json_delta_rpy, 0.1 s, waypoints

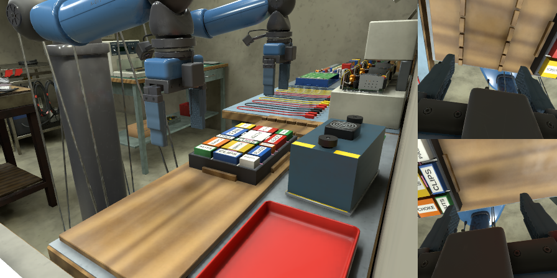R 395 -185 126, 0 1 -100, -5 -100 -1, 94. L 416 241 131, 0 0 -100, -5 -100 0, 94. Base. Camera 699 -567 281, -51 79 -34, 85 53 -3

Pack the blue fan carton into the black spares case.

{"right": {"position": {"x": 1.4, "y": -34.8, "z": 3.8}, "rotation": {"roll": -0.3, "pitch": 0.0, "yaw": 0.7}}, "left": {"position": {"x": -0.1, "y": -0.3, "z": 0.4}, "rotation": {"roll": -0.3, "pitch": 0.1, "yaw": 0.4}}, "base": {"forward": 0.3, "left": 0.3, "turn_left": 0.0}}
